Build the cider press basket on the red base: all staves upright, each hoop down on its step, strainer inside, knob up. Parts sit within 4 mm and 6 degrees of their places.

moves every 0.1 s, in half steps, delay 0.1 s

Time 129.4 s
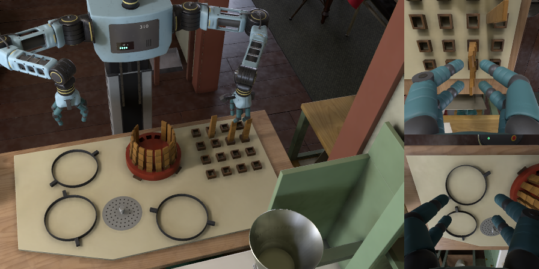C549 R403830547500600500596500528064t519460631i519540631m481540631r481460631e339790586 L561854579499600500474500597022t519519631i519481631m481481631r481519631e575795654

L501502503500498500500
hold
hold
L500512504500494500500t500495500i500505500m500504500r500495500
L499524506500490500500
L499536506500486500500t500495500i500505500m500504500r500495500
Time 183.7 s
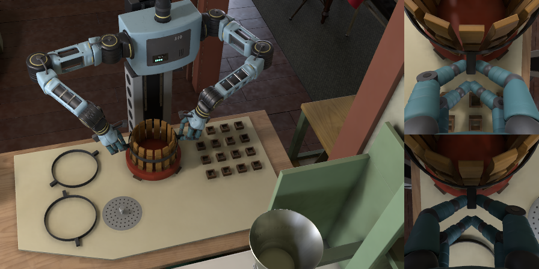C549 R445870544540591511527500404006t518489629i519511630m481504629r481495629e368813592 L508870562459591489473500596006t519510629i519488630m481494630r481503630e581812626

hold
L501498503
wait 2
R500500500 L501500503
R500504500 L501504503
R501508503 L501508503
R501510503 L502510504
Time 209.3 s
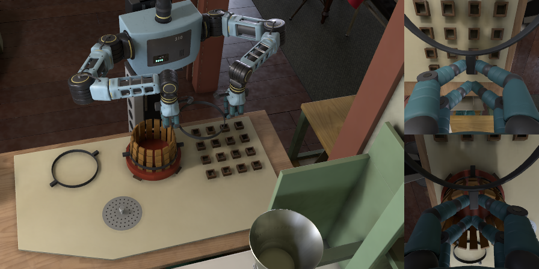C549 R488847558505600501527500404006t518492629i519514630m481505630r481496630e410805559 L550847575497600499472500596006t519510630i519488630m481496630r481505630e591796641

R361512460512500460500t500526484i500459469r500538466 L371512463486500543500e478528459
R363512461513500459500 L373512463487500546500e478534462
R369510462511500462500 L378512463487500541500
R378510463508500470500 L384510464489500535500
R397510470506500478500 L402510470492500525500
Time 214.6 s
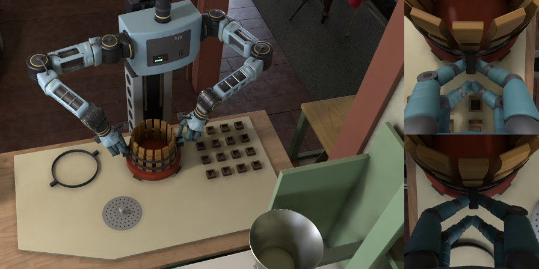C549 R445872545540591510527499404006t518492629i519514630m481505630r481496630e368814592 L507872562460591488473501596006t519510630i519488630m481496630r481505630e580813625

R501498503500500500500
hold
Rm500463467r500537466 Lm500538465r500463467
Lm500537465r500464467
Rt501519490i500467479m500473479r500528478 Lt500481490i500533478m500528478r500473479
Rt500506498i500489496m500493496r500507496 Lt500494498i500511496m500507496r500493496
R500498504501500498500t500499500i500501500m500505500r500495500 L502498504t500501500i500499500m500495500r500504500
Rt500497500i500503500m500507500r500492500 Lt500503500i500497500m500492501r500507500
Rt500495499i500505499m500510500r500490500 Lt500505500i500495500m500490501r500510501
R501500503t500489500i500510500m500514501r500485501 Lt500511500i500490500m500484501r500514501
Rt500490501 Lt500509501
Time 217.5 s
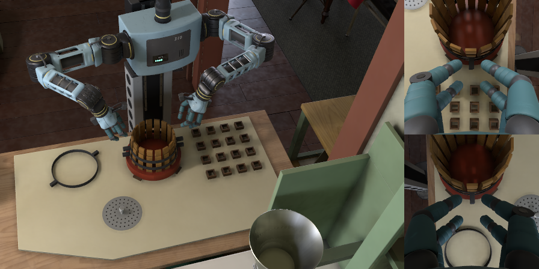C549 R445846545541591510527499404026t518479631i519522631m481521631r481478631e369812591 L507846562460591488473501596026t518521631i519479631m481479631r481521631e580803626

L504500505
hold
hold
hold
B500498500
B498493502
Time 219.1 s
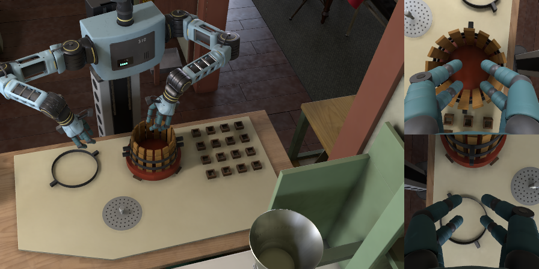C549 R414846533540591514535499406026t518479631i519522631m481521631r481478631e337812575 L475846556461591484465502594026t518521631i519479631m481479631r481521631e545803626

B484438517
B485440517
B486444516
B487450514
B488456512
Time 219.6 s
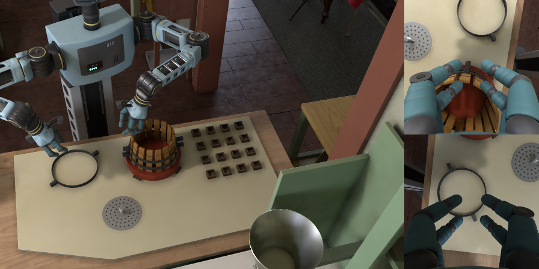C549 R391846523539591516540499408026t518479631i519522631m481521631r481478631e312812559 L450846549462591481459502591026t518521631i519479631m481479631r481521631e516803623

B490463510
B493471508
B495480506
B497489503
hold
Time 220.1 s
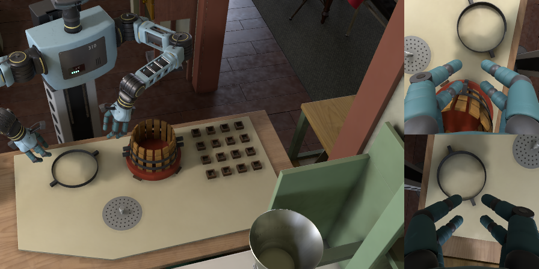C549 R380846517538591517543499410026t518479631i519522631m481521631r481478631e297812550 L438846545463591480457502590026t518521631i519479631m481479631r481521631e500803621

hold
hold
hold
hold
R498516499497494505500 L488514509503494495500
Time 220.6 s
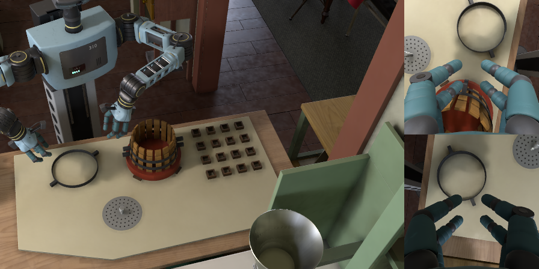C549 R380846517538591517543499410026t518479631i519522631m481521631r481478631e296812550 L438846545462590480457502590026t518521631i519479631m481479631r481521631e499803621

R501532498493488512500 L483534518507488488500
R504558498490480522500 L469558528512480479500
R504574493485474526500 L458576536515472474500
R502588492482470531500 L451586541519468472500
R501592491480466530500 L447592543522466471500
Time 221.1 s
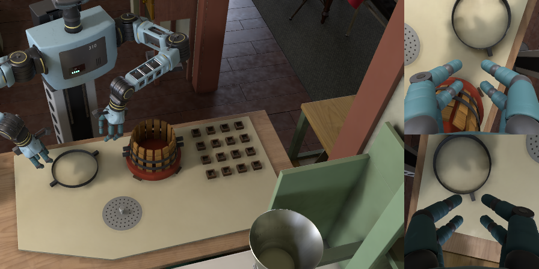C549 R380856516526595515553499415026t518479631i519522631m481521631r481479631e299813546 L433856549475595483446501584026t518521631i519479631m481479631r481521631e496801618

R501592491477466531500 L449594544524468470500
R502590492477468528500 L450592542523468472500
R503578495477472524500 L458578536521472475500
R502562497482478519500 L467562529517476482500
R501538498487486511500 L479538520512486488500
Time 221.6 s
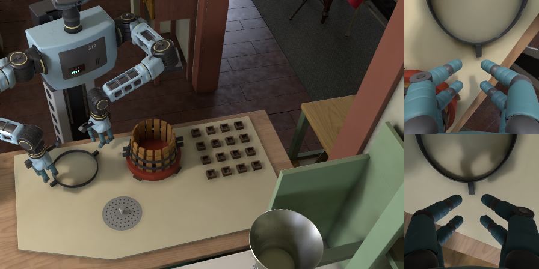C549 R379875513504600504571500429026t518479631i519522631m481521631r481479631e306816540 L423875557497600496429500570026t518521631i519479631m481479631r481521631e484802607

R501518503
hold
hold
R501498503500500500500
hold
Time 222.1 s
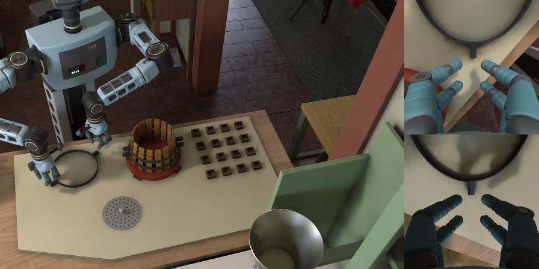C549 R379878513500600500574500433026t518479631i519522631m481521631r481479631e307817539 L421878559501600500426501567026t518521631i519479631m481479631r481521631e479803604

R499508502 L499508502
R499522502 L498524503
R497538501 L496538502
R497546501 L495548504499498502500
R497550501t500505500i500496500m500495500r500504500 L496550502t500496500i500504500m500504500r500496500e492520493
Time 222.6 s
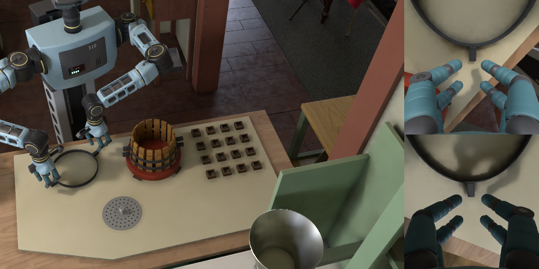C549 R379882513500600500574500433026t518479631i519522631m481521631r481479631e308818539 L421882558501600500426501567026t518521631i519479631m481479631r481521631e479805603

R498550503 L498550503
R498542503i500496500r500504500 L498542503t500496500i500504500m500504500r500496500
R500530504t500505500i500496500m500495500r500504500 L498530503t500496500i500504500m500504500r500496500
R501516503t500505500i500496500m500495500r500504500 L501516503t500496500i500504500m500504500r500496500
Rt500505500i500496500r500504500 L501506503500500500500t500496500i500504500m500504500r500496500
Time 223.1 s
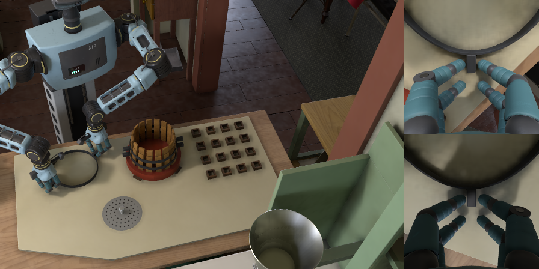C549 R379891513500600500574500433015t518485631i519517631m481515631r481483631e308820538 L420891559500600500425500567016t518515631i519484631m481483631r481517631e477809602

Rt500505500i500496500m500495500r500504500 Lt500496500i500504500m500504500r500496500
Rt501500500i500501500m500495500r500504500 L501500503t500496500i500504500m500504500r500496500
Rt500499500m500495500r500504500 Lt500501500i500499500m500504500r500496500
Rm500495500r500504500 Lm500504500r500496500
Rm500495500r500504500 Lm500504501r500496501
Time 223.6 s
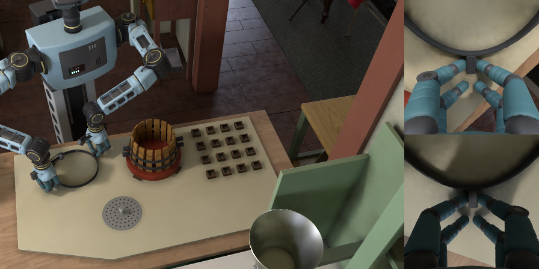C549 R379892513500600500574500433012t519488631i519516631m481508631r481489631e309820538 L420892559500600500425500567011t518513631i519486631m481489631r481511631e477809602

Rr500504500 Lm500504500r500496500
Rr500502500 Lm500505500r500496500
Rt500512495i500483493m500484491r500516492 Lt500495498i500508497m500508496r500492496
R499490502t500523487i500467481m500469477r500531478 L501492503t500483492i500526487m500524485r500476485
R499476502t500530480i500458469m500460464r500540465 L501476503t500473484i500539473m500536471r500464471
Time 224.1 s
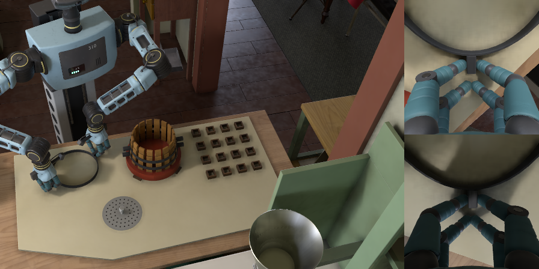C549 R379892513500600500574500433008t518490630i519514630m481504630r481493630e309820538 L420892559500600500425500567010t518513630i519487630m481494631r481506630e477809602

R500450504t500528482r500539467 L503450502500502500500t500472482i500541469m500538466r500461466
R500424507500502500500m500462466 L506426501500504500500t500473483m500538467r500462467
R503402511500508500500 L516404500500508500500
R509388517500514500500 L529388498500514500500t500474484r500463468
R519380523500518500500 L543380498500518500500
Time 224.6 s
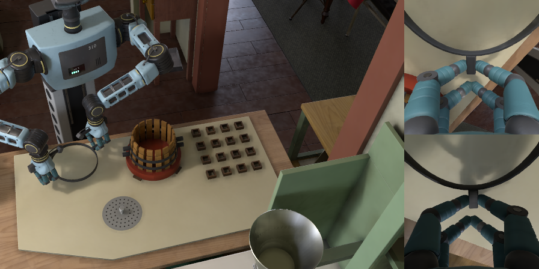C549 R379879513500600500572500431006t518491629i519514630m481503630r481494630e307818539 L421879558500600500427500569006t519510629i519488630m481496629r481505629e479804603

R530380527500518500500e522476483 L557380499500520500500e523468520
R538382530502520501500 L567384500500520500500e537454540
R546386532502520501500 L574386500500520500500e536454545
R558398536502520501500 L585400501500520500500
R573420541500520500500 L599420505500520500500
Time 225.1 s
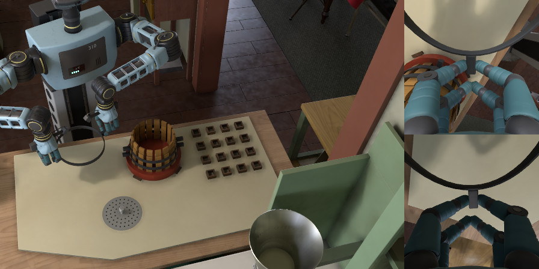C549 R386856518500600500562500422006t518491629i519514630m481503630r481494630e311814536 L434855557500600500438500578006t519510629i519488630m481496629r481505629e487795611

R590448544501520498500 L615448510499520502500
R603474547502520497500t500526484i500459469 L627476512498520503500
R609492548506520490500 L634494514495520509500
R610502549510520483500 L635506515491520516500
R608508550514520473500e560504484 L635510515486520524500
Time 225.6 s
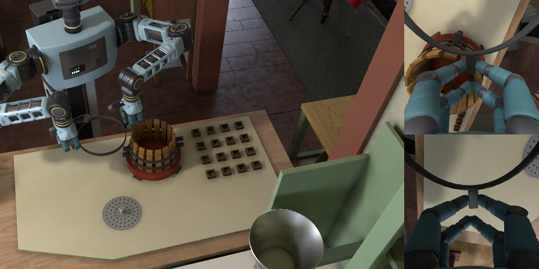C549 R405847527503600502550500414006t518491629i519514630m481503630r481494630e328811528 L458847558496600498449500586006t519510629i519488630m481496629r481505629e498794624

R608510550517518468500 L635510515483518529500e557546589
R608510550517518464500 L634512514482518534500e546548580
R609510551516518461500 L635514512483520536500e532544563
R609510548515520462500 L631514510484520535500
R605508546512518468500 L627512510487518530500
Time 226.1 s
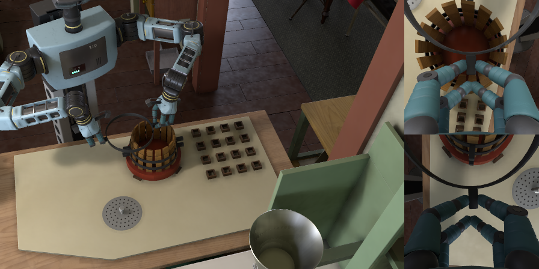C549 R428849536525596511538500408006t518491629i519514630m481503630r481494630e339813525 L485849560473596489462499592006t518510629i519488630m481496629r481505629e510803641

R594508541508516475500 L611512509490516522500
R576510536506514482500 L590514509494514515500
R554516527503510488500 L561518506498510508500
R530522516 L536524502
R512522507 L515522502500504500500
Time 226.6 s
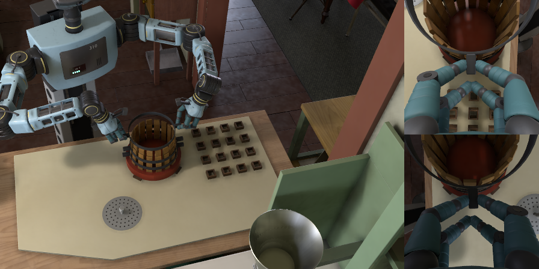C549 R446852544539591512528501404006t518491629i519514630m481503630r481494630e349816524 L505852562459590488471500596006t518510629i519488630m481496629r481505629e511808643

hold
L499506502t500474485i500541468
hold
hold
hold
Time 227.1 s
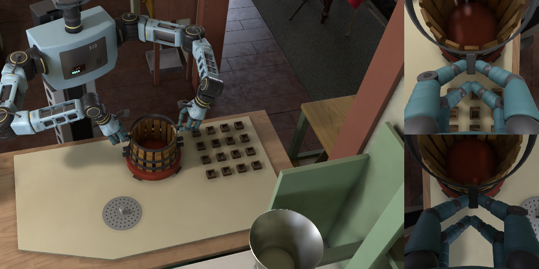C549 R447854544540591512528500404006t518491629i519514630m481503630r481494630e350818524 L506855562459591488473500596006t518510629i519488630m481496629r481505629e511810643

hold
hold
R496498500 L497496501
Ri499459468 L496496500
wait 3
R496500502
R495502504499502497500 L497502505497500501500
R494506506498502496500 L494506506496500500500
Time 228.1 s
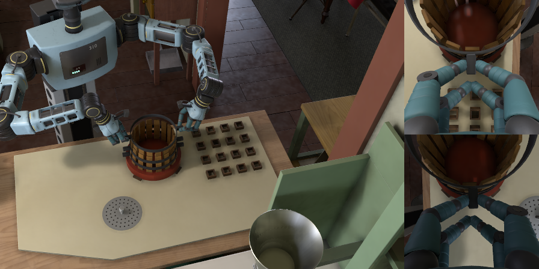C549 R446855544540591512528500404006t518491629i519514630m481503630r481494630e350818524 L506855561460591488472500596006t518511629i519488630m481496629r481505629e511810642

R493508508t501525485i499459468 L493508508
R494510506497500498500 L496510507497502501500
R496512502 L498512503
R497512501 L499512502
R497512501 L497512501
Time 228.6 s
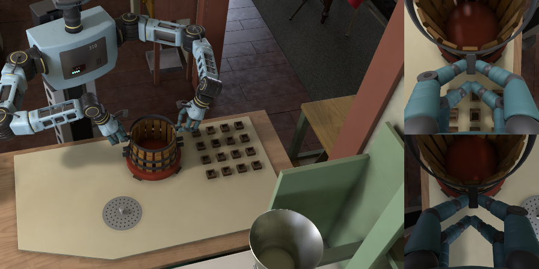C549 R446856545541591510527498404006t518491629i519513630m481503630r481494630e349818524 L506856562460591487473502596006t518510629i519488630m481496629r481505629e511811644

R497512501 L496510502
R497512501 L498510503
R499512502 L498510503
R499512502 L499512502
R499510502 L497512501
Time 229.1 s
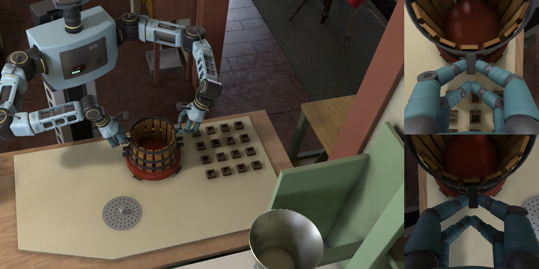C549 R446859545541591510527498404006t518491629i519513630m481503630r481494630e349819525 L506859562460591487473502596006t518510629i519488630m481496629r481505629e512812644

R497510501 L497512501
R497510501i499459467 L496510502
R497512501 L496510502i500541467
R499512502 L498510503
R499510502 L499510502
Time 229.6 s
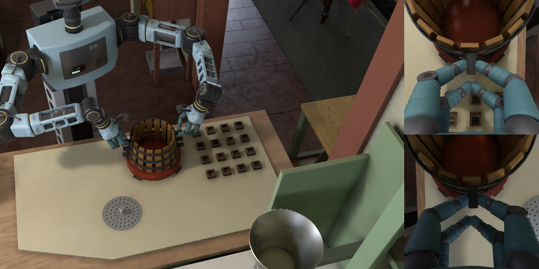C549 R446862545541591510527498404006t518491629i519513630m481503630r481494630e349821525 L505862562460591487473502596006t518510629i519488630m481496629r481505629e512813644

hold
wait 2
R496498502 L496498502
hold
Rt500519490i499466478m500469477r500531478 Lt500480490i500534477m500530478r500470478
Rt500507497i500487494m500488493r500512494 Lt500493497i500513494m500512494r500488494
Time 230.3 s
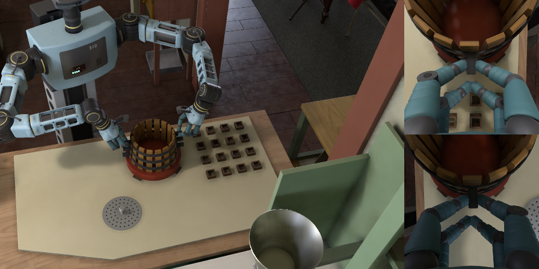C549 R446863545541591510527498404006t518491630i519514630m481503630r481493630e348821525 L506863562460591487473502596007t518511629i519488630m481495630r481505630e512813644

Rt500499500i500501500m500501500r500499500 L497498501500500500500t500501500i500499500m500499500r500501500
Rt500497500i500503500m500503500r500497500 Lt500503500i500497500m500497500r500503500
Rt500495500i500505500m500505500r500495500 Lt500505500i500495500m500495500r500505500
Rt500490500i500510500m500514500r500489500 Lt500510500i500491500m500488500r500512500
Rt500491501m500514501r500489501 Lt500509501m500488501r500512501
Rt500494501i500503501 Lt500504501i500496501m500490501r500510501
R499498502i500498501 L498496503
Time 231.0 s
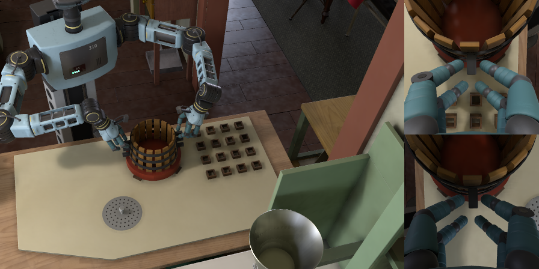C549 R446863545541591510527498404025t518481630i519523630m481515631r481484630e348821525 L505863562460591487473502596025t518521630i519480630m481485630r481515630e512813644

R497484501m500503500 L498484503m500497500
R497466501 L498466503m500498500
R497440501r500499500 L499440502r500501500
R499420502 L497420501
R499418502 L497418501e494462490
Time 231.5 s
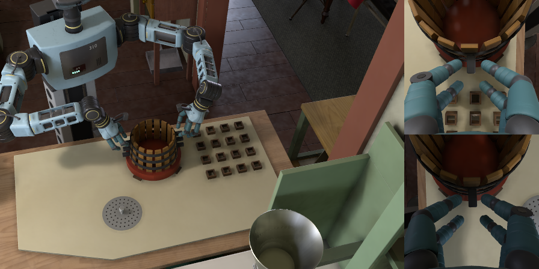C549 R446859545541591510527498404025t518479631i519521631m481521631r481480631e348820525 L506859562460591487473502596026t518521631i519479631m481479631r481520631e512812645

R499428502 L497428501e494468490
R498454503 L498454503
hold
R499492502
hold
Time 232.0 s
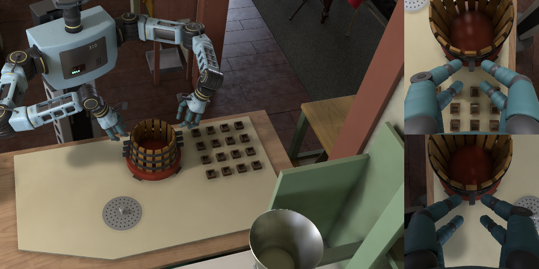C549 R446846545541591510527498404025t518479631i519521631m481521631r481479631e350814524 L505846562460591487473502596026t518521631i519479631m481479631r481521631e511806644

hold
L497498501
B502504500
B506516500
B511531500
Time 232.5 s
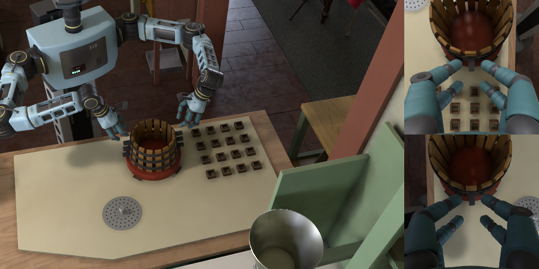C549 R446846545542590510527498404025t518479631i519521631m481521631r481479631e351814524 L506846562460591487473502596026t518521631i519479631m481479631r481521631e511806644

B514541500
B514541500
B511531500
B506516500
hold
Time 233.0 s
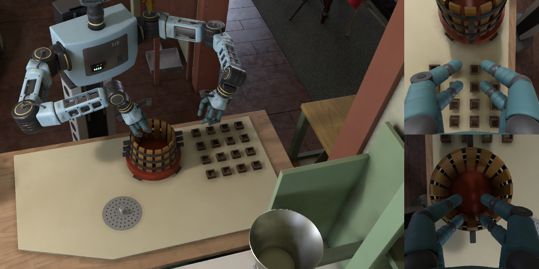C549 R468846551540591509527498404025t518479631i519521631m481521631r481479631e368814530 L527847568459590487473502596026t518521631i519479631m481479631r481521631e529806649

hold
hold
hold
hold
hold
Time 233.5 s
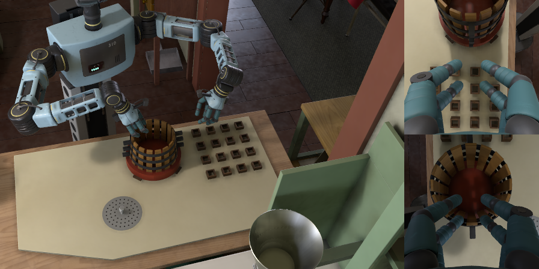C549 R465846550541590510527498404025t518479631i519521631m481521631r481479631e369814530 L524846567460591487473502596026t518521631i519479631m481479631r481521631e530806649

hold
hold
hold
hold
hold
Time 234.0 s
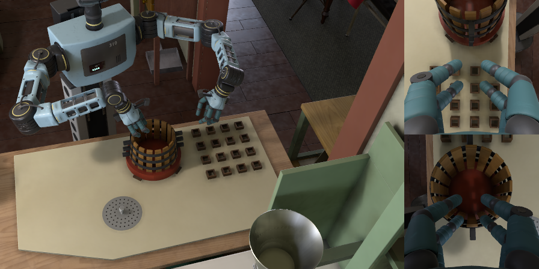C549 R465846550541590510527498404025t518479631i519521631m481521631r481479631e369814530 L524846567460591487473502596026t518521631i519479631m481479631r481521631e530806649

R493502477498498503500t500496500i500504500m500504500r500496500 L501500503
R483504450498496508500 L501498505
R473512412497494512500 L504498509
R467520387495492516500 L506498510
R462532371493492519500 L507498511
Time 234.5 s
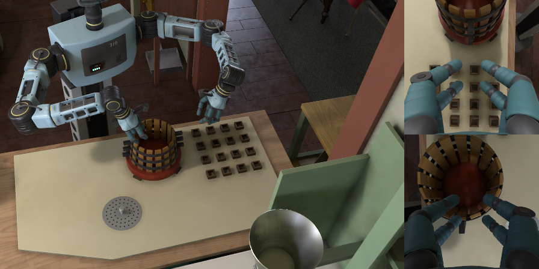C549 R463847541537592510530498405032t518475631i519524631m481525631r481476631e368814530 L525846568460591487473502596026t518521631i519479631m481479631r481521631e530806650

R462544368493490519500 L509500512
R461554370492490521500 L509500512
R462560371492490521500 L508500514
R461564373492490521500 L508498514
R463566374492490521500 L508498514
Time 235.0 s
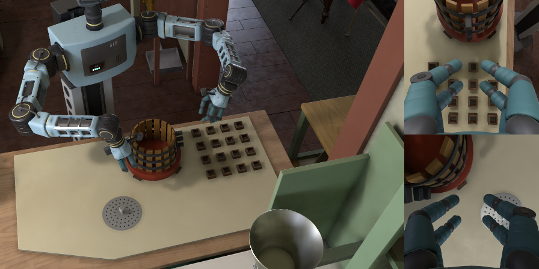C549 R455857514523597509537499407033t518475631i519525631m481525631r481475631e368816530 L527846570460591487473502596026t518521631i519479631m481479631r481521631e531807651

R462568375491490520500 L509498512
R464568379491490520500 L509498512
R469558396490492517500 L507498511
R474546418492494514500 L504498509
R482528448492496509500
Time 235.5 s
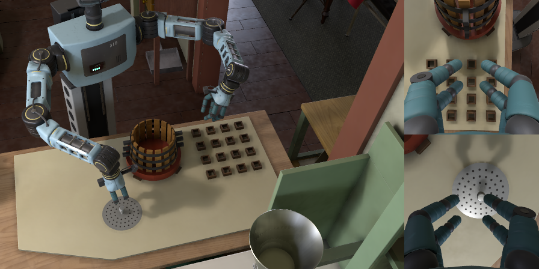C549 R448870490510599506543501410033t518475631i519525631m481525631r481475631e378818531 L530846572460591487473502596026t518521631i519479631m481479631r481521631e531807653

L500500504
hold
hold
hold
hold
hold
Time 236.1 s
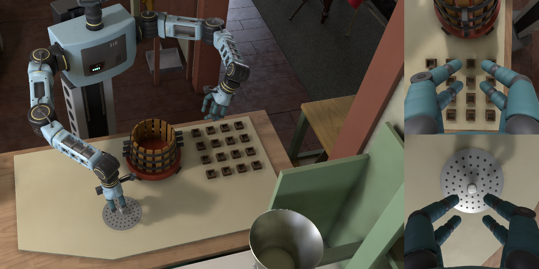C549 R446873485506600503544500410033t518475631i519525631m481525631r481475631e382818531 L530846573460591487473502596026t518521631i519479631m481479631r481521631e531807654

R501516503
R501534503
R501548503
R501552503t500504500i500494500m500495500r500505500
R501550503
R499548502t500504500m500495500r500505500
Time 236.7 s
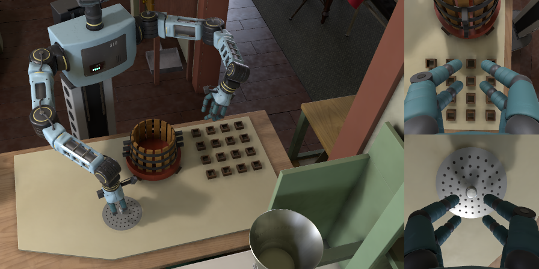C549 R447880485506600503544500410032t518476631i519524631m481524631r481476631e384821532 L530846573460591487473502596026t518521631i519479631m481479631r481521631e531807654

R499536502t500504500i500494500m500495500r500505500
R496524502t500504500i500494500m500495500r500505500
Rt500504500i500494500m500495500r500505500
Rt500504500i500494500m500495500r500505500
Rt500499500i500499500m500495500r500505500
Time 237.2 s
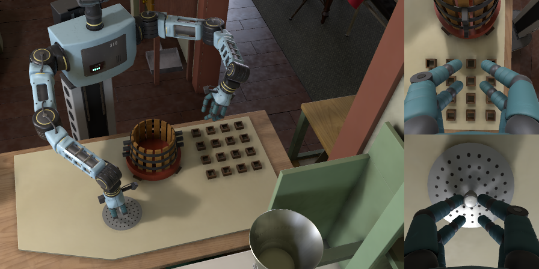C549 R447887485506600503544500410017t518482631i519516632m481517631r481484631e385824533 L530846573460591487473502596026t518521631i519479631m481479631r481521631e531807654

Ri500500499m500495500r500505500
Rm500495500r500505500
Rm500495500r500505500
Rm500495500r500505500
Rm500495500r500505500
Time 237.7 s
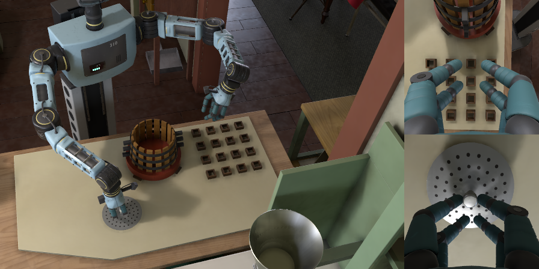C549 R447887485506600503544500410018t518481631i519516631m481510631r481490631e385824533 L530846573460591487473502596026t518521631i519479631m481479631r481521631e531807653

Rt500505498i500492497m500492496r500508496
R498496503t500517493i500474487m500476485r500524485
R498484503t500527486i500461474m500464471r500536471
R498462503t500529483i500459469m500462466r500538466
R499432506t500529484m500462467
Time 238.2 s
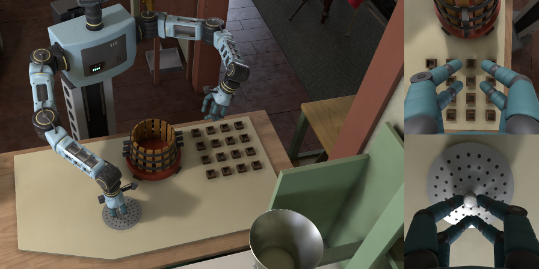C549 R447887485506600503544500410013t518483630i519513630m481505630r481495630e384824533 L530846573460591487473502596026t518521631i519479631m481479631r481521631e531807654

R502406513t500528485r500537467
R506384525
R512370539 L498498503
R517366554
R521368563
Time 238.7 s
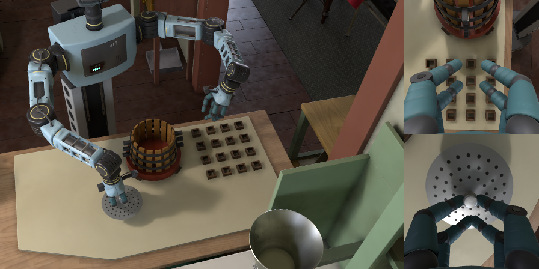C549 R448869487506600503544500410012t518484629i519513630m481505630r481496630e382817531 L530846573460591487473502596026t518521631i519479631m481479631r481521631e531807654

R524376574
R528388586
R536418605
R541448619
R546478631
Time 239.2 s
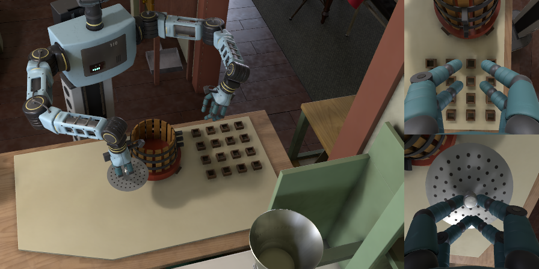C549 R453845502506600502544499410012t518484629i519513630m481505630r481496630e381808531 L530846573460591487473502596026t518521631i519479631m481479631r481521631e531807654

R549492638
R549502641e530498508
R548504640
R546504634
R542504625
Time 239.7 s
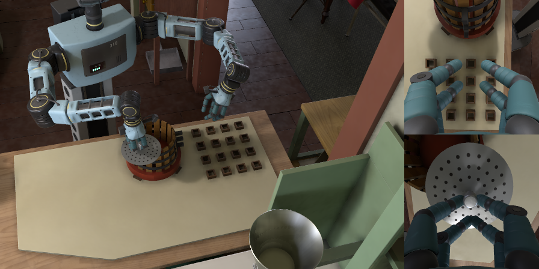C549 R464843529506600502544499410012t518484629i519513630m481505630r481496630e386806532 L530846573460591487473502596026t518521631i519479631m481479631r481521631e531807654

R536506605
R527510583
R517518554
R507522532
R500518512
